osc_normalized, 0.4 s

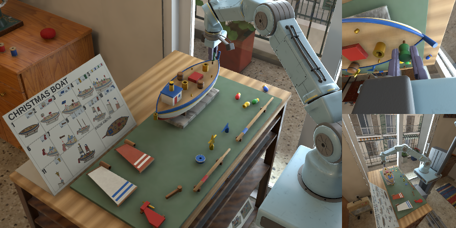R 648 -308 160, 0 -1 -100, -1 -100 1, 20. Base. Camera -31 942 1054, 44 -62 -65, -82 -57 0

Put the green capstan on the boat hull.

[0.005, -0.001, -0.022, 0.000, 0.000, 0.000, 0.71, 0.000, 0.000, 0.000]
